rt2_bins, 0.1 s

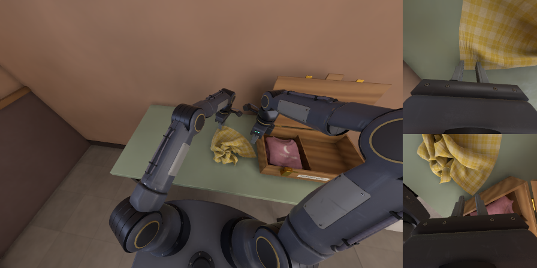R 458 -182 137, 0 0 -100, 88 -47 0, 26. L 629 -29 13, 0 0 -100, -90 43 -1, 27. Base. Camera 48 11 651, 61 9 -79, 15 -99 0

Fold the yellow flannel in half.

0 128 128 128 128 128 128 196 128 128 126 128 128 128 199 128 128 128
